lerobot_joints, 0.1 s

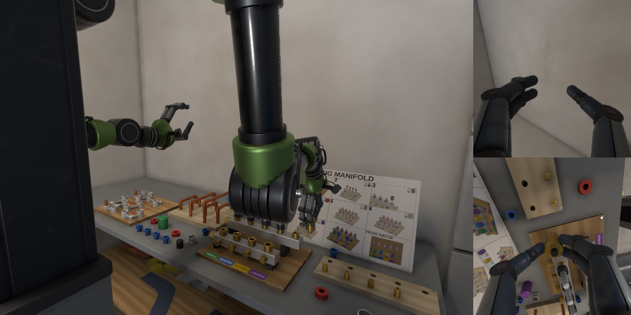R joints -9 6 94 -11 -66 -161, 551 -166 158, -7 0 -100, -99 14 7, 20, tips 0 -18 144, 12 18 146, -12 19 146. L joints 0 -50 142 1 -15 -1, 394 221 479, 88 0 47, 47 0 -88, 44, tips 0 31 145, 12 -30 147, -12 -30 147. Torso joints 840. Base. Camera -195 -395 481, 81 56 -17, 57 -82 0
{"right_j1.pos": -8.9, "right_j2.pos": 6.1, "right_j3.pos": 94.0, "right_j4.pos": -11.5, "right_j5.pos": -65.7, "right_j6.pos": -161.5, "right_grip.pos": 15, "right_thumb_x.pos": 0.0, "right_thumb_y.pos": -18.3, "right_thumb_z.pos": 144.0, "right_index_x.pos": 11.5, "right_index_y.pos": 17.7, "right_index_z.pos": 145.6, "right_middle_x.pos": -11.5, "right_middle_y.pos": 19.0, "right_middle_z.pos": 146.3, "left_j1.pos": 0.4, "left_j2.pos": -49.6, "left_j3.pos": 142.2, "left_j4.pos": 1.5, "left_j5.pos": -14.7, "left_j6.pos": -1.5, "left_grip.pos": 35, "left_thumb_x.pos": 0.0, "left_thumb_y.pos": 31.5, "left_thumb_z.pos": 145.4, "left_index_x.pos": 11.5, "left_index_y.pos": -30.0, "left_index_z.pos": 146.7, "left_middle_x.pos": -11.5, "left_middle_y.pos": -30.0, "left_middle_z.pos": 146.7, "t1.pos": 839.8, "forward.pos": 0.0, "left.pos": 0.0, "turn_left.pos": 0.0}

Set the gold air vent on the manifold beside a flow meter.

{"right_j1.pos": -13.8, "right_j2.pos": 6.6, "right_j3.pos": 93.8, "right_j4.pos": -10.5, "right_j5.pos": -66.0, "right_j6.pos": -162.0, "right_grip.pos": 4, "right_thumb_x.pos": 0.0, "right_thumb_y.pos": 4.7, "right_thumb_z.pos": 133.9, "right_index_x.pos": 11.5, "right_index_y.pos": -0.3, "right_index_z.pos": 138.6, "right_middle_x.pos": -11.5, "right_middle_y.pos": -3.9, "right_middle_z.pos": 136.4, "left_j1.pos": 0.2, "left_j2.pos": -49.6, "left_j3.pos": 142.2, "left_j4.pos": 1.1, "left_j5.pos": -14.8, "left_j6.pos": -1.1, "left_grip.pos": 35, "left_thumb_x.pos": 0.0, "left_thumb_y.pos": 31.7, "left_thumb_z.pos": 145.4, "left_index_x.pos": 11.5, "left_index_y.pos": -30.3, "left_index_z.pos": 146.8, "left_middle_x.pos": -11.5, "left_middle_y.pos": -30.3, "left_middle_z.pos": 146.8, "t1.pos": 839.8, "forward.pos": -0.1, "left.pos": 0.0, "turn_left.pos": 0.0}
